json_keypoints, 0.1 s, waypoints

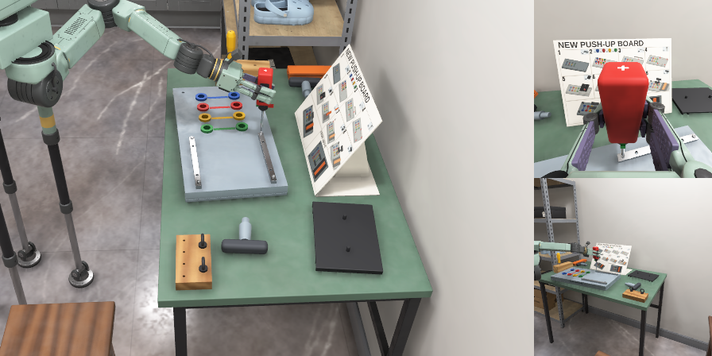R 778 336 213, 88 34 -34, 36 -93 0, 41. Base. Camera 1365 -1124 1197, -28 71 -64, 91 41 6
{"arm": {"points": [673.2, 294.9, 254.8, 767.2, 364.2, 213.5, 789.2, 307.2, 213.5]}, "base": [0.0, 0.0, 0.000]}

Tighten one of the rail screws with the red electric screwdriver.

{"arm": {"points": [672.4, 293.9, 246.4, 767.5, 360.0, 205.4, 786.9, 311.3, 205.4]}, "base": [0.7, -0.2, 0.000]}
